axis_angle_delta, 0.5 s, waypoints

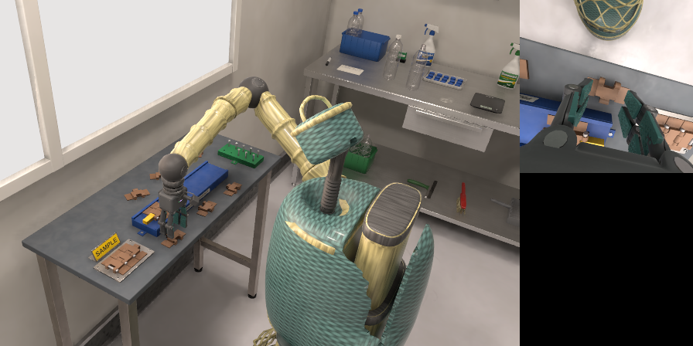R 514 120 56, 0 1 -100, 1 100 1, 56. Base. Camera -268 1087 1100, 38 -75 -55, -86 -50 9

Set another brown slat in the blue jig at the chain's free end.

position: 0.1 0.1 -3.0; rotation: -0.03 -0.01 1.00 0.7
base: 0.0 0.0 0.0
